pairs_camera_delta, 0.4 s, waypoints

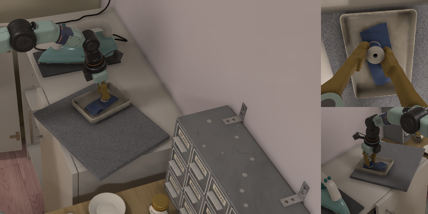R -185 -48 1750, 11 65 75, 39 66 -64, 19. Camera 1233, 11 -72 -68

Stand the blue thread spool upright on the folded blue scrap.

position x=-2 y=+0 z=-3 rotation rx=-0.2 ry=+0.2 rz=+0.2 grip=+23
